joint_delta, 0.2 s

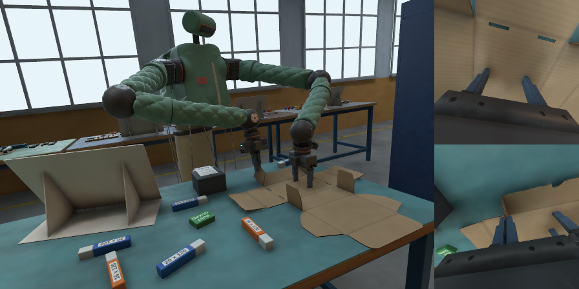R joints 74 40 -101 118 54 -78 96, 648 -97 875, 22 -5 -97, 19 98 -1, 2. L joints 76 25 -105 89 77 -69 -33, 777 23 815, 0 0 -100, 98 -19 0, 70. Torso joints 788. Base. Camera 1352 -713 1203, -83 51 -22, 54 84 -10

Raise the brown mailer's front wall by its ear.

R509500517457611516437502 L495499497496497504496501 B500500500
